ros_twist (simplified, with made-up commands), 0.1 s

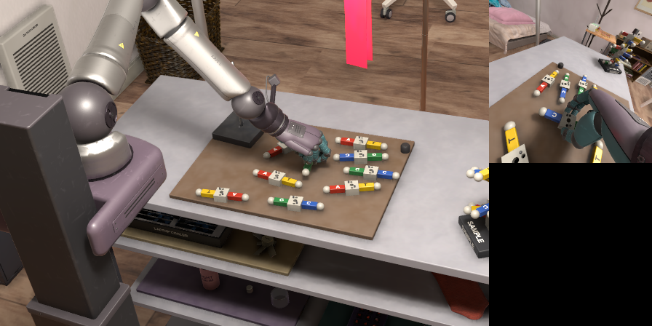R 530 -241 49, 31 3 -95, 10 -99 0, 26, tips 15 26 124, 24 67 125, 6 68 125, -10 40 62, -21 40 56. Base. Camera -837 -837 1176, 69 40 -60, 42 -90 -12

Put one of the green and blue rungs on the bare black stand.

twist: {linear: {x: 0.034, y: 0.084, z: 0.184}, angular: {x: 0.00, y: 0.00, z: 0.68}}
gripper: {position: 0.011}
thumb: {thumb_x: 0.000, thumb_y: 0.000, thumb_z: 0.000}
index: {index_x: 0.000, index_y: 0.000, index_z: 0.000}
middle: {middle_x: 0.000, middle_y: 0.000, middle_z: 0.000}
ring: {ring_x: 0.000, ring_y: 0.002, ring_z: -0.017}
little: {little_x: -0.005, little_y: -0.002, little_z: -0.015}
cmd_vel: {linear: {x: 0.000, y: 0.000}, angular: {z: 0.00}}
